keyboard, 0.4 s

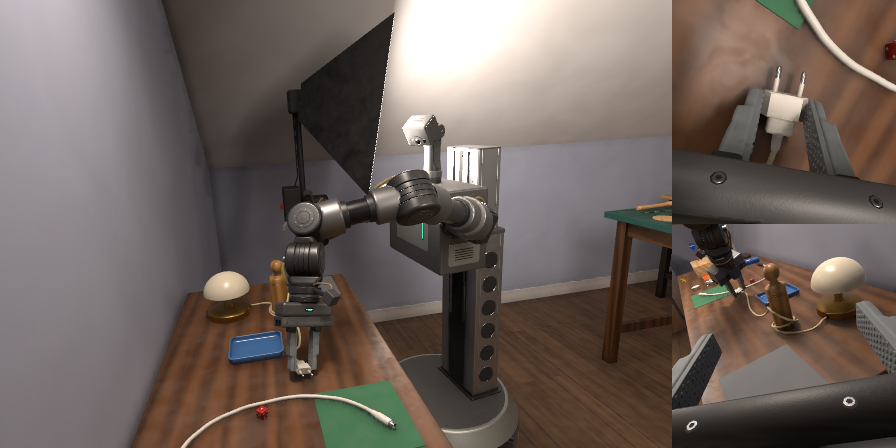R -128 324 1289, -27 7 -96, -96 0 27, 110. L -92 461 721, -7 91 -40, -86 -26 -44, 34. Camera 488, -1 24 97, 100 5 0

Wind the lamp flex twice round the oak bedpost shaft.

L> a4 f5 w11 l1 x34
